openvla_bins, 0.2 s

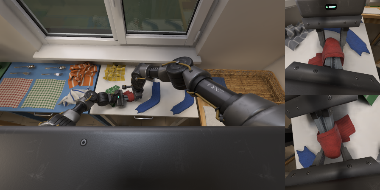R -56 15 866, -16 47 86, -28 -86 42, 44. L -81 18 860, 86 -4 50, 17 97 -20, 4. Base. Head 0 64. Camera 1604, 0 -44 -90

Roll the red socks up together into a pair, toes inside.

128 128 128 128 128 128 95 128 128 128 128 128 128 11 128 128 128 128 128
